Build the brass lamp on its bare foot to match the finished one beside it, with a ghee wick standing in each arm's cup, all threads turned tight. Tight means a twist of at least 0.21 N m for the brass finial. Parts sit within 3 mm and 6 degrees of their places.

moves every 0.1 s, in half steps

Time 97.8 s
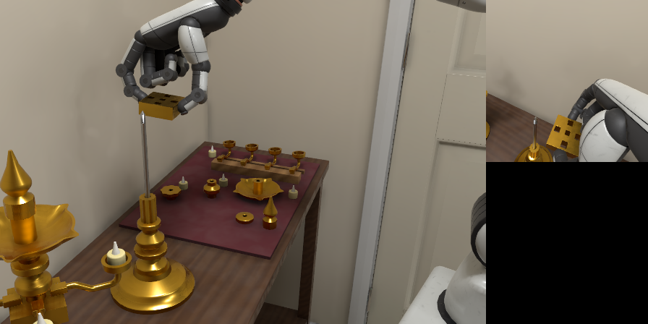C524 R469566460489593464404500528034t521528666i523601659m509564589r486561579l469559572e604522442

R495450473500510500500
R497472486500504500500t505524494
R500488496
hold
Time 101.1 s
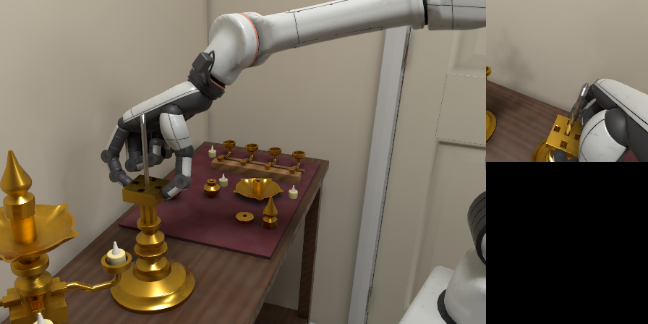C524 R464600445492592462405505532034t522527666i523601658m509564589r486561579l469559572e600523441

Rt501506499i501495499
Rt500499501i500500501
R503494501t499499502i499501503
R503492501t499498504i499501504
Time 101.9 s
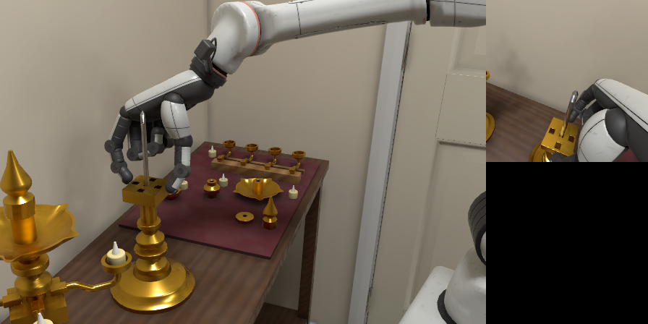C524 R465595448492592462405505532041t521523675i521606669m509564589r486561579l469559572e601523441

R510456518t500501496i500502503m500498506r500497504l500499502
R507460512i500502502m500497510r500497509l501497508
R504468507t500500497i500502501m500497511r500497509l501498505
R503482501i500501500m500500509r500499504l501498508
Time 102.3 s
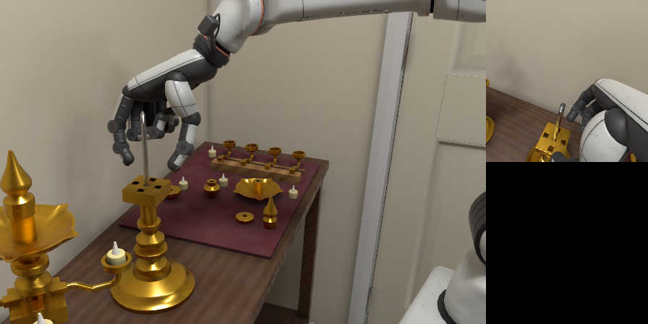C524 R466587450492592462405505532039t521524670i521608671m509561600r486557588l469557578e602523441

Rm500501506r500500503l501499506
Rm500501504r500500503
hold
Rr500500502l500500501
Rt500496502i501506504m500500506
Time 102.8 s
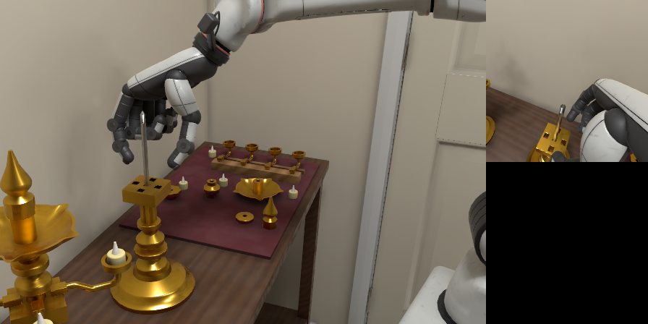C524 R466587450492592462405505532040t522524670i521608670m509562605r486557591l470556584e602523441

Rt504483506i504519508m499501528r500500501
Rt496472507i505531507m498530559r500500501
Rt495471504i507528503m499576564r500500502
Rt499479501i509519499m501575542
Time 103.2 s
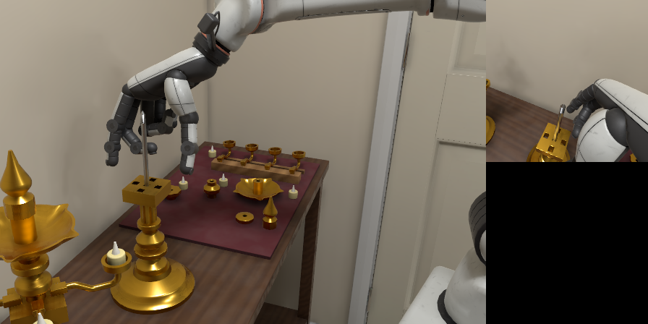C524 R466587450492592462405505532097t519497677i526640679m507590665r486557593l469556584e602523441

Rt504487498i507509498m502551512
Rt503494499m502524500
hold
Ri501501500
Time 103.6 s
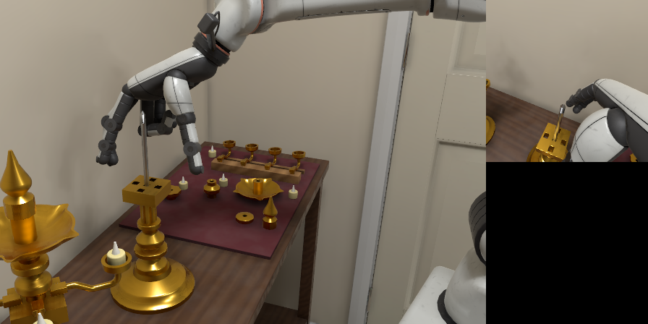C524 R466587450492592462405505532136t522484675i533649677m509647678r486557594l469556584e602523441

R503498505t500503501i501493502m500496500
R514498526502500499500t500508501i500487501m500489500
R529500553504500500500t500513501i500486501m500488500
R543504575506500499500t500513501i500490500m500488500
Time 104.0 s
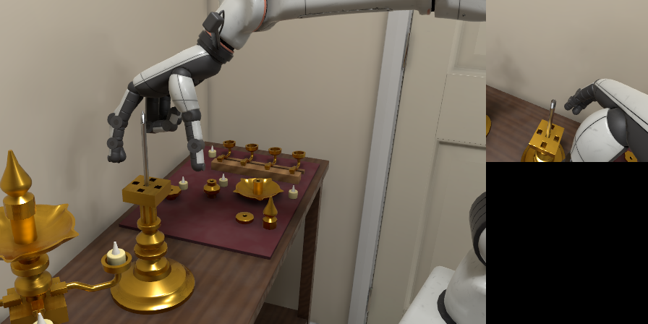C524 R468588455493593464405505532123t522493677i533636678m509639678r486557594l469556584e604522441

R553508589508500498500t500511500i500489500m500488500
R557512592508500498500t499512500i500489500m500488500
R561520592508500498500t500511500i500490500m500488500
R562526589510500497500t500511500i500489500m500488500
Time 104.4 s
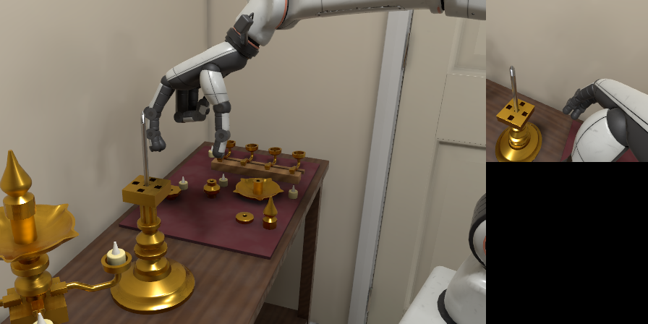C524 R480591475493595469405504532095t521508677i534623678m509624678r486557594l469556584e608522441

R563528586510500497500t500510500i500489500m500488500
R564528584510500497500t500510500i500489500m500488500
R564530584510500497500t500509500i500488500m500488500
R565530585510500497500t500510500i500488500m500488500
